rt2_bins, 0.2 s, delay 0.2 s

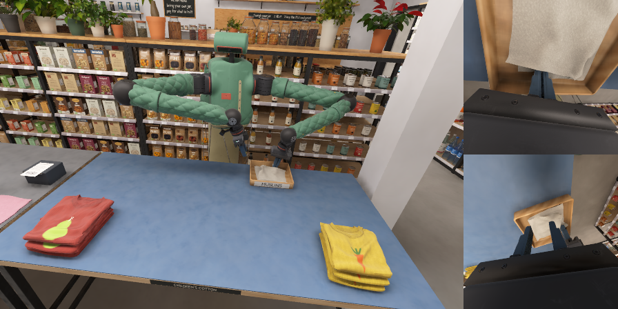R 613 -9 160, -3 37 -93, -95 27 14, 34. L 572 198 29, -5 -20 -98, -25 -95 21, 2. Base. Camera 1597 -281 711, -85 18 -49, 18 98 5

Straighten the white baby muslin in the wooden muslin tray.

0 128 128 128 128 128 128 177 129 127 127 125 129 128 255 128 128 128
